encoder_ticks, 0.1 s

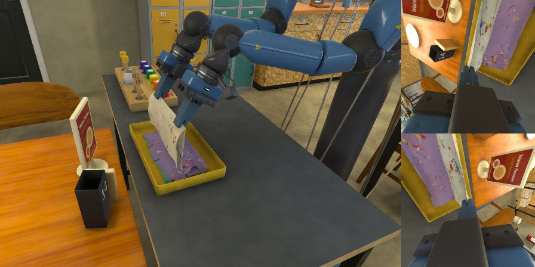R joints -12 13 87 -6 -70 -78, 619 -125 167, 51 0 -86, 86 1 51, 2. L joints -22 16 83 -12 -70 -67, 617 49 167, 51 0 -86, -86 -1 -51, 2. Torso joints 802. Base. Camera 821 586 509, -37 -75 -54, -91 41 5
1911,2192,3043,1975,1250,1160,2,1801,2229,2992,1913,1247,1291,2,802,0,0,2048

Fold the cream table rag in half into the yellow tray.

1923,2220,2982,1976,1305,1154,0,1806,2264,2921,1908,1299,1297,4,802,0,0,2048
